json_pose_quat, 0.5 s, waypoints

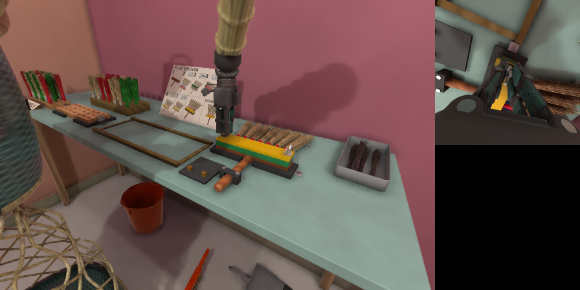R 675 -246 86, 0 0 -100, 96 28 0, 12. Base. Camera 175 -690 355, 65 62 -45, 70 -72 2
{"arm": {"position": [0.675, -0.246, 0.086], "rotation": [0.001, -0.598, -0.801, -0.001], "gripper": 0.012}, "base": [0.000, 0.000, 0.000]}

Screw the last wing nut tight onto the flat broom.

{"arm": {"position": [0.674, -0.246, 0.086], "rotation": [0.000, -0.938, -0.347, 0.001], "gripper": 0.000}}
